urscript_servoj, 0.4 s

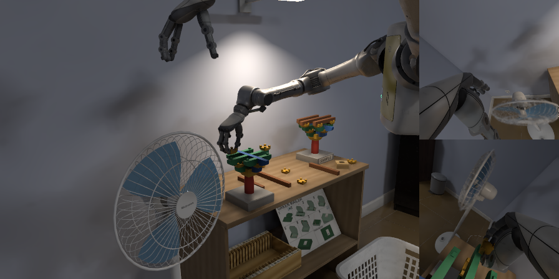R joints 50 56 -60 109 66 -48 7, 642 -167 252, 1 1 -100, 58 81 1, 29, tips 15 28 134, 26 73 136, 7 73 135, -11 46 60. L joints -49 136 71 116 92 -63 63, 600 271 629, 0 0 -100, -100 0 0, 104, tips 9 10 133, 25 -112 135, 6 -113 135, -11 -113 131. Torso joints 886. Base. Camera 272 1029 629, 35 -90 -26, -94 -35 -5
servoj([0.8702, 0.9826, -1.0494, 1.9061, 1.1509, -0.8461, 0.1217]) # right
rq_move(185) # right
set_thumb([0.015, 0.028, 0.134]) # right
set_index([0.026, 0.073, 0.136]) # right
set_middle([0.007, 0.073, 0.135]) # right
set_ring([-0.011, 0.046, 0.060]) # right
servoj([-0.8546, 2.3770, 1.2307, 2.0220, 1.6063, -1.1003, 1.0994]) # left
rq_move(0) # left
set_thumb([0.009, 0.010, 0.133]) # left
set_index([0.025, -0.112, 0.135]) # left
set_middle([0.006, -0.113, 0.135]) # left
set_ring([-0.011, -0.113, 0.131]) # left
set_torso([0.886])
set_base([0.000, 0.000, 0.0000])

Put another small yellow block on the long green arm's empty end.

servoj([0.8728, 0.9615, -1.0561, 1.8853, 1.1560, -0.8361, 0.0969]) # right
rq_move(221) # right
set_thumb([0.016, 0.049, 0.127]) # right
set_index([0.025, 0.061, 0.132]) # right
set_middle([0.007, 0.062, 0.132]) # right
servoj([-0.8551, 2.3768, 1.2308, 2.0214, 1.6071, -1.0995, 1.0986]) # left
